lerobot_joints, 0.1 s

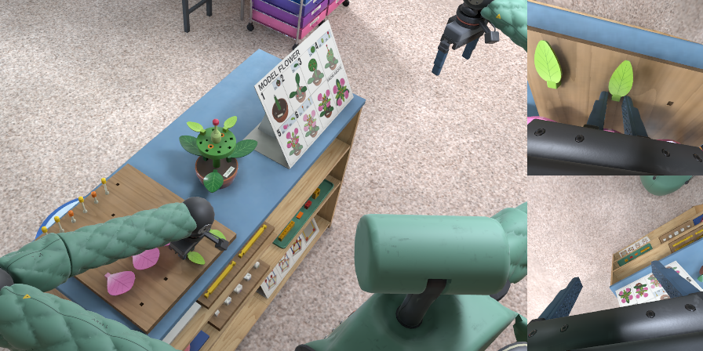R joints 37 102 -12 112 -71 110 -160, 494 -650 429, 0 0 -100, 0 100 0, 110. L joints 103 38 -119 127 73 -71 109, 618 102 39, 21 6 -98, -30 96 0, 24. Torso joints 615. Camera -77 450 1293, 48 -42 -77, -60 -80 5
{"right_j1.pos": 37.2, "right_j2.pos": 101.9, "right_j3.pos": -11.6, "right_j4.pos": 111.6, "right_j5.pos": -70.6, "right_j6.pos": 110.0, "right_j7.pos": -159.9, "right_grip.pos": 100, "left_j1.pos": 103.3, "left_j2.pos": 38.0, "left_j3.pos": -118.7, "left_j4.pos": 127.1, "left_j5.pos": 73.0, "left_j6.pos": -70.8, "left_j7.pos": 109.1, "left_grip.pos": 22, "t1.pos": 614.8}

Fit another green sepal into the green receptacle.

{"right_j1.pos": 37.2, "right_j2.pos": 101.9, "right_j3.pos": -11.7, "right_j4.pos": 111.6, "right_j5.pos": -70.6, "right_j6.pos": 109.9, "right_j7.pos": -159.9, "right_grip.pos": 100, "left_j1.pos": 103.0, "left_j2.pos": 37.9, "left_j3.pos": -118.8, "left_j4.pos": 126.9, "left_j5.pos": 72.7, "left_j6.pos": -70.8, "left_j7.pos": 109.1, "left_grip.pos": 22, "t1.pos": 614.8}
